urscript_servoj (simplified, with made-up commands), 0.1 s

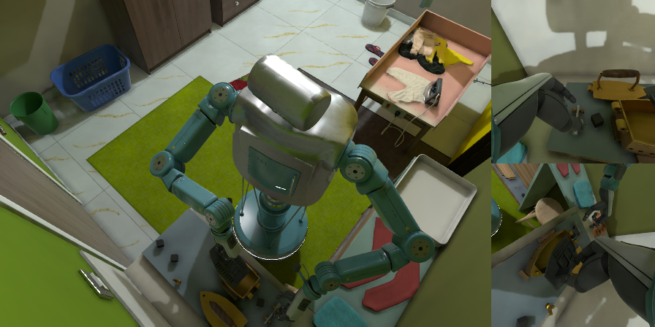R joints 70 17 -69 107 53 -89 -10, 449 -15 217, 28 -36 -89, 18 93 -33, 7, tips 16 33 123, 16 65 125, 6 45 63. L joints 31 62 -52 115 27 -40 91, 484 232 123, 17 -54 -83, -96 -29 0, 22, tips 15 -21 124, 15 -73 126, 6 -43 75. Torso joints 350. Base. Camera 621 179 1274, -42 -25 -87, -52 86 1
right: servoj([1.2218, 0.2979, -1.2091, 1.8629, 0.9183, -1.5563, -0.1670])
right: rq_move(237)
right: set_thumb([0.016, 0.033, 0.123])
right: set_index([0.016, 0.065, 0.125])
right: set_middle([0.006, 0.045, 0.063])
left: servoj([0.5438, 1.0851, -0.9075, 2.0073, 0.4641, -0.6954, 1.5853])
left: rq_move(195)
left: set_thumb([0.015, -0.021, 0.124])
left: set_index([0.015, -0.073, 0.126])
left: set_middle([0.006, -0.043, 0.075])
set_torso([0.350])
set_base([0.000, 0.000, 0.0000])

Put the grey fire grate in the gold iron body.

right: servoj([1.2021, 0.3072, -1.2399, 1.8574, 0.8929, -1.5099, -0.1671])
right: rq_move(255)
right: set_thumb([0.022, 0.067, 0.107])
right: set_index([0.022, 0.028, 0.106])
left: servoj([0.5426, 1.0871, -0.9069, 2.0078, 0.4641, -0.6926, 1.5860])
left: set_thumb([0.015, -0.020, 0.124])
left: set_index([0.015, -0.073, 0.125])
left: set_middle([0.006, -0.043, 0.074])
